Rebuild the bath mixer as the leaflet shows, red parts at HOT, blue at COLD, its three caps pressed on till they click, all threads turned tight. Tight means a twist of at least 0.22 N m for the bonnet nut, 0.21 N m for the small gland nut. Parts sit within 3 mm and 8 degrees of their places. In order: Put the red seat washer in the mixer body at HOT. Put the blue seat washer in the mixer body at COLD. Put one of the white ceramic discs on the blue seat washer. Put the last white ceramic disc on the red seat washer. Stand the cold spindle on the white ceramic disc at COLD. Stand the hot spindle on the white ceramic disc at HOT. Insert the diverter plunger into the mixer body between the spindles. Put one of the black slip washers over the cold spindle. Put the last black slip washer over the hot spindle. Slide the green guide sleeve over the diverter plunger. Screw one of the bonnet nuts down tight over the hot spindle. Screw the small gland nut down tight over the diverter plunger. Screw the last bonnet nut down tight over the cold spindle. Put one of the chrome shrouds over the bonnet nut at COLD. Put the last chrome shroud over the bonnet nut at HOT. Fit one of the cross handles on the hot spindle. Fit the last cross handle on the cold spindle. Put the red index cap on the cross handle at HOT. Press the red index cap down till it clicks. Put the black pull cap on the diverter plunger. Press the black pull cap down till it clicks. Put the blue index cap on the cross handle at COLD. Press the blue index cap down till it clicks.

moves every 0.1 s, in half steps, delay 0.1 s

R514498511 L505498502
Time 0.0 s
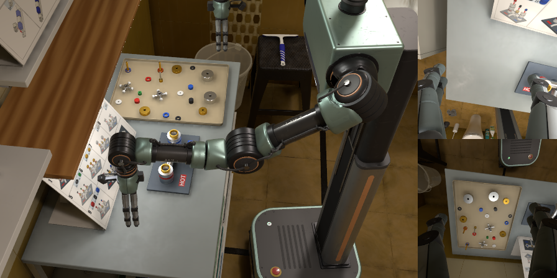C549 R510773605500600500504500400126t500425646i512574647m488574647e569686654 L443805452500600500496500600126t500575645i512426647m488426647e525751456

L505498502
hold
hold
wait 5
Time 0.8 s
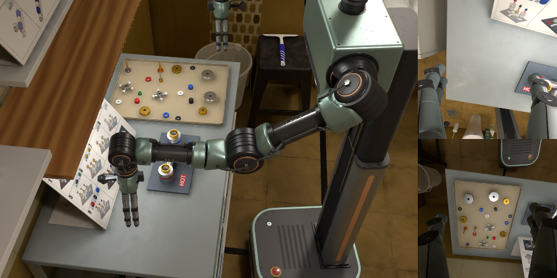C549 R510773606500600500504500400126t500425646i512574647m488574647e569685654 L443805452500600500496500600126t500575645i512426647m488426647e524751456

R512498508
R512498497
R514500481
R513500464
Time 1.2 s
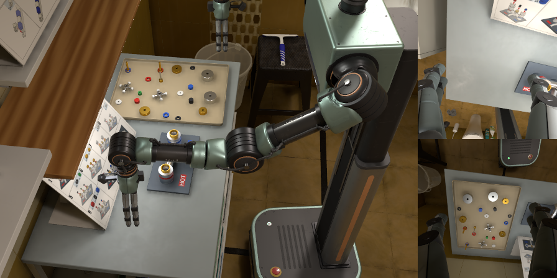C549 R510773604500600500504500400126t500425646i512574647m488574647e567680652 L443805452500600500496500600126t500575645i512426647m488426647e524751456

R511500451498500501500
R510500452
R508500464
R507500482
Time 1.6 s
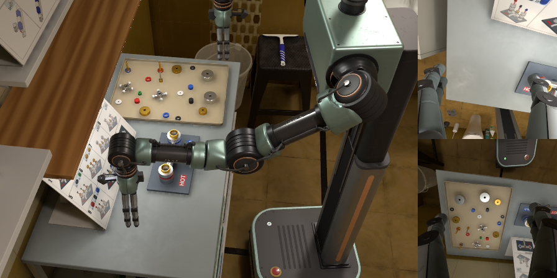C549 R510772592500600500504500400126t500425646i512574647m488574647e550653628 L443805452500600500496500600126t500575645i512426647m488426647e524751456

hold
hold
hold
hold
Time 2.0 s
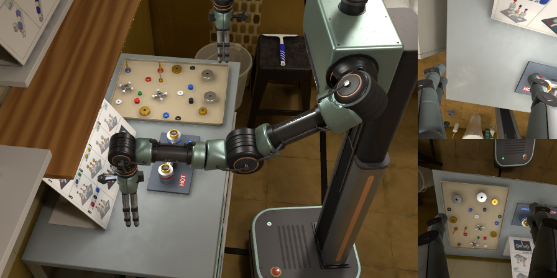C549 R511773591500600500504500400126t500425646i512574647m488574647e549651626 L443805452500600500496500600126t500575645i512426647m488426647e525751456

hold
hold
R510500509
hold
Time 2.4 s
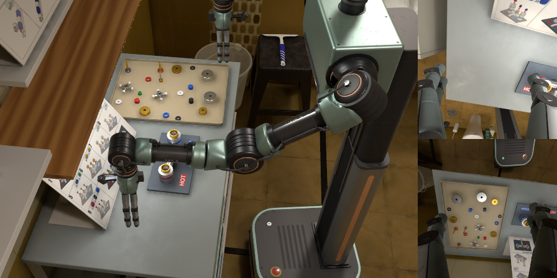C549 R510772591500600500504500400126t500425646i512574647m488574647e549651626 L443805452500600500496500600126t500575645i512426647m488426647e524751456

hold
hold
hold
hold
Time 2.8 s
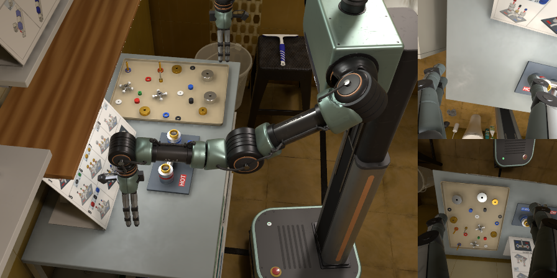C549 R511772591500600500504500400126t500425646i512574647m488574647e550652627 L443805452500600500496500600126t500575645i512426647m488426647e525751456

R509502505
R510502502496502500500
R508502494489504500500
R507504486485506500500
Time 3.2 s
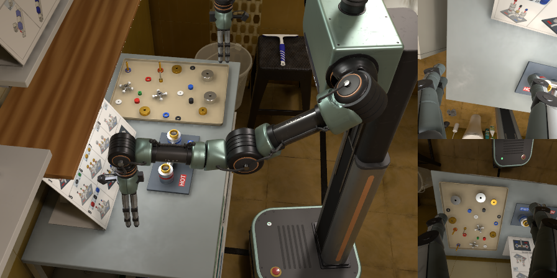C549 R511773589500600496502496400126t500425646i512574647m488574647e550653628 L443805452500600500496500600126t500575645i512426647m488426647e524751456

R504504479478508501500
R502502469473510503500
R498500461469514505500
R493496459467516504500
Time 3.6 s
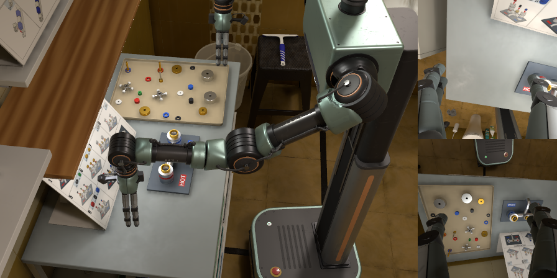C549 R509773581497597478495478403126t500425646i512574647m488574647e551657633 L443805452500600500496500600126t500575645i512426647m488426647e524751456

R486492458464520507500
R478486459459524511500
R471480464457528512500
R461476476458532514500
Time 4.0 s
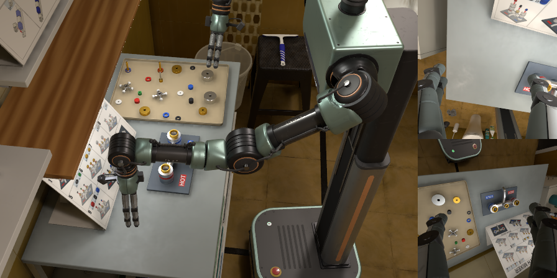C549 R503770570487589456483454413126t500425646i512574647m488574647e552661637 L443805452500600500496500600126t500575645i512426647m488426647e524751456

R453474488461536515500
R448474501463542516500
R444478518467548514500
R444484537471552515500e514544527
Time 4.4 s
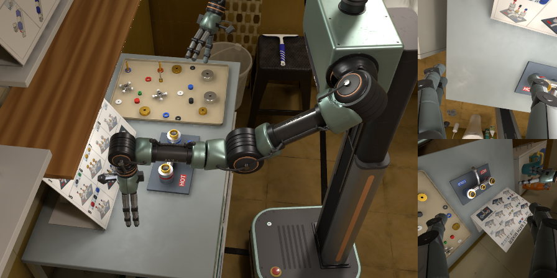C549 R489765566463571440468430437126t500425646i512574647m488574647e555670643 L443805452500600500496500600126t500575645i512426647m488426647e524751456

R449490557477558512500e524552531
R461500576484560507500e532560534
R471514593487564501500e538566532
R488528601493560494500
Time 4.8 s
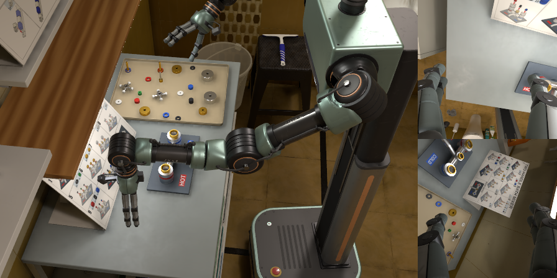C549 R474766580432559457449419470126t500425646i512574647m488574647e563686652 L443805452500600500496500600126t500575645i512426647m488426647e524751456

R505540601496556486500
R522554600497556479500
R541566598501554473500
R559574594503550466500
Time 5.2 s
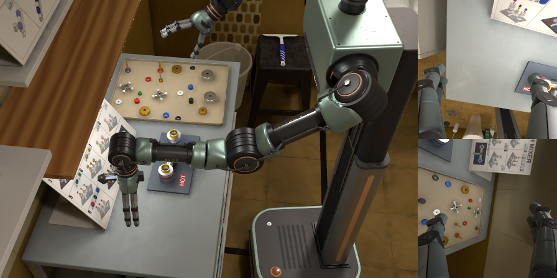C549 R476779600429569485431428496126t500425646i512574647m488574647e571700656 L443805452500600500496500600126t500575645i512426647m488426647e524751456

R574576585500546461500e517530504
R588576573499540459500e514522503
R600572559499536457500e512518501
R607566545498530455500e515524500
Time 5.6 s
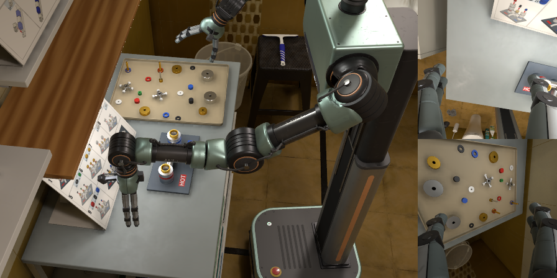C549 R489796613448585502416448517126t500425646i512574647m488574647e575707657 L443805452500600500496500600126t500575645i512426647m488426647e524750456

R610558533495526454500e520528500
R607546521494520457500e517524499
R599536511492516462500e517524499
R587528505492512466500e519526498
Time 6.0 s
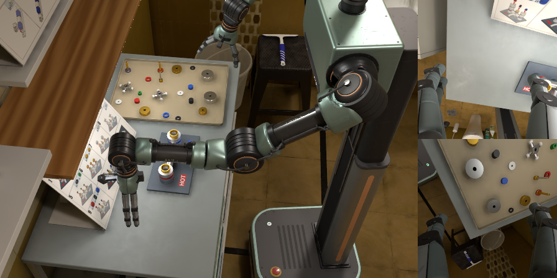C549 R510809617479598506409478535126t500425646i512574647m488574647e579712657 L443805452500600500496500600126t500575645i512426647m488426647e524750456

R576518504492510473500e516524497
R560510502495506478500e518522496
R547504503495504485500e514522498
R531500506496502491500e512518497
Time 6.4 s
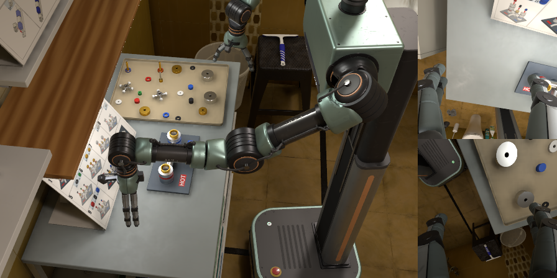C549 R525815615499600502409498541126t500425646i512574647m488574647e582716657 L443805452500600500496500600126t500575645i512426647m488426647e524751456

R518496507e510514498
R512494508
hold
hold
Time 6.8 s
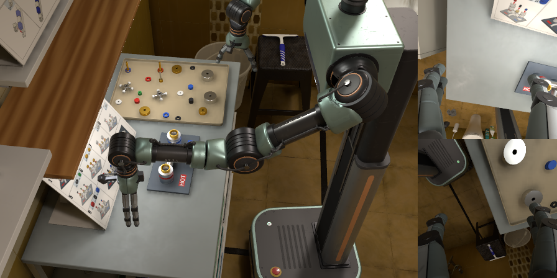C549 R526815615501600501409500541126t500425646i512574647m488574647e582716657 L443805452500600500496500600126t500575645i512426647m488426647e524751456

hold
hold
Rt500507500i500494500m500494500 L513498501
Rt500512500i500488500m500488500 L522500499
Rt500511500i500489500m500489500 L532508499
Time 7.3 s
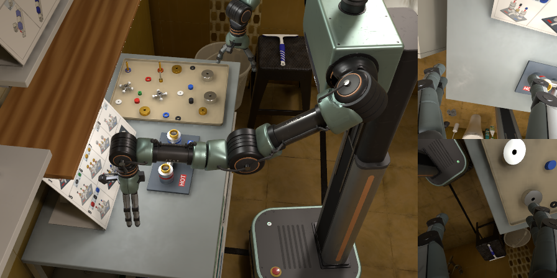C549 R526815615501600501409500541118t500432646i512567647m488567647e582716657 L445805452500600500496500600126t500575645i512426647m488426647e526753456

Rt500509499i500490499m500490499 L543518499
Rt500507500i500489500m500489500 L555528496500498500500
Rt500506500i500489500m500489500 L563534494
Rt500506500i500488500m500488500 L570540496
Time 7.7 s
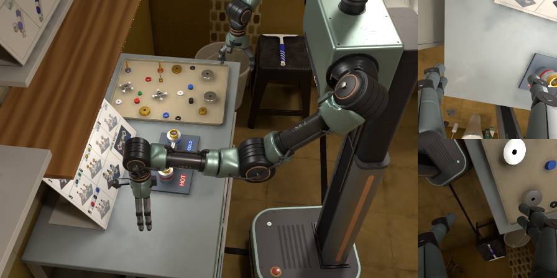C549 R526815615501600501409500541097t500441646i512555647m488555647e582716657 L454810451500600500495500600126t500575645i512426647m488426647e533760455

Rt500506500i500489498m500489498 L573540497
Rt500507500i500489493m500489493 L575540498
Rt500508500i500488487m500488487 L578538499
Rt500509498i500488486m500488486 L581536500
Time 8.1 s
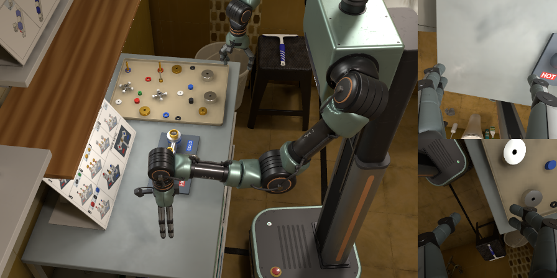C549 R526815615501600501409500541074t500449646i512540642m488540642e582716657 L469819450500600500495500600126t500575645i512426647m488426647e547772454

Rt500509494i500489491m500489491 L582536499
Rt500509491i500489496m500489496 L583534501
Rt500510488i500490499m500490499 L588532501499502498500
Rt500511489i500494499m500494499 L586528502
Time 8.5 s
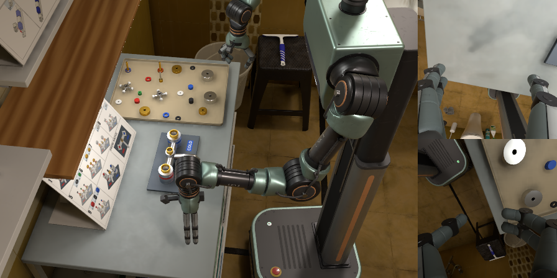C549 R526815615501600501409500541048t500461639i512526631m488526631e582716657 L487826449500600500495500600126t500575645i512426647m488426647e565780453

Rt500509493i500495500m500495500 L587526504500502500500
Rt500507497i500497500m500497500 L589522505500502500500
Rt500506499i500498500m500498500 L592518506
Rt500505500 L588512507500504500500
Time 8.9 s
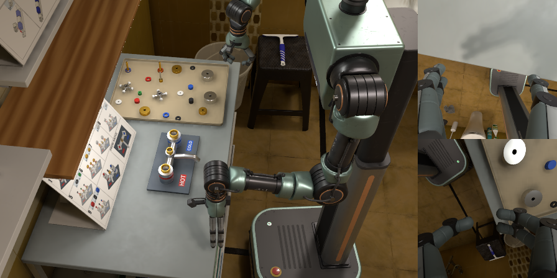C549 R526815615501600501409500541030t500473630i512520631m488520631e582716657 L508832449500600500497500600126t500575645i512426647m488426647e589784452

Ri500499499m500499499 L588510507
Rt500505499i500497499m500497499 L588506507501504497500
Rt500501500i500499500m500499500 L587502510
Rt500503498i500498499m500498499 L588498512502504499500
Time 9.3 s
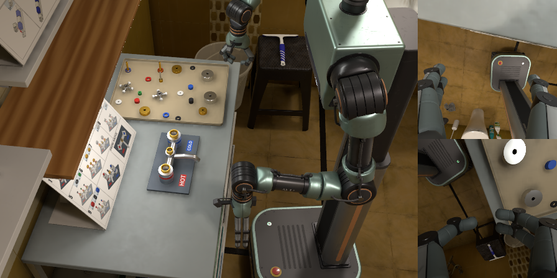C549 R526815615501600501409500541024t500478629i512519630m488519630e582716657 L525833450501600501499499600126t500575645i512426647m488426647e603783452

Rt500501500i500501500m500501500 L585494511
L575490511500504500500
Ri500502501m500502501 L561490510
R508496508 L543490509502502499500
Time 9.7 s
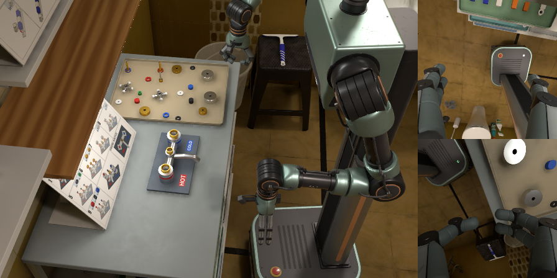C549 R526815615501600501409500541023t500479629i512519630m488519630e582716657 L542832452500600501502499600126t500575645i512426647m488426647e621778452

L527492508
L513498505
L506500504
hold
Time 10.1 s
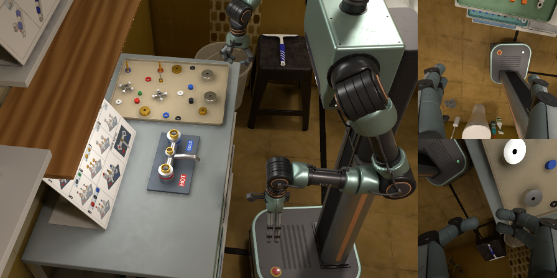C549 R526815615501600501409500541024t500479629i512520631m488520631e583717656 L547831453501600502502498600126t500575645i512426647m488426647e627775451

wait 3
L504500505
hold
L502500505
hold
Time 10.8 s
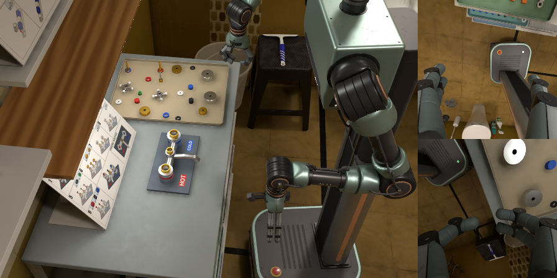C549 R526815615501600501409500541024t500479629i512520631m488520631e583717656 L547830453501600502502498600126t500575645i512426647m488426647e627775452

hold
R508496508
B499497506
R508496508 B496493516
